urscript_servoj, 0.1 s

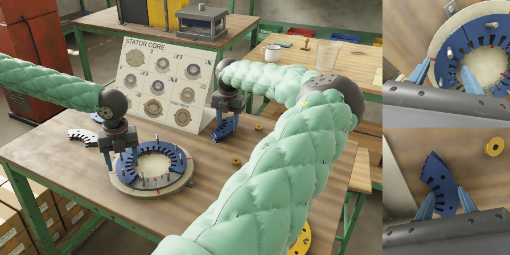R joints 97 16 -114 65 -75 73 48, 973 -34 34, 0 0 -100, -3 -100 0, 49. L joints 103 48 -114 124 89 -74 115, 630 176 44, 0 0 -100, 65 -76 0, 66. Torso joints 630. Base. Camera 50 -356 677, 74 38 -56, 43 -90 -3
servoj([1.6985, 0.2720, -1.9810, 1.1352, -1.3033, 1.2809, 0.8300]) # right
rq_move(140) # right
servoj([1.7934, 0.8455, -1.9820, 2.1637, 1.5449, -1.2848, 2.0048]) # left
rq_move(101) # left
set_torso([0.630])
set_base([0.000, 0.000, 0.0000])

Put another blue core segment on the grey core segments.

servoj([1.7314, 0.2857, -1.9595, 1.1494, -1.2847, 1.3127, 0.8273]) # right
rq_move(164) # right
servoj([1.8295, 0.8551, -1.9478, 2.1732, 1.5965, -1.3251, 1.9961]) # left
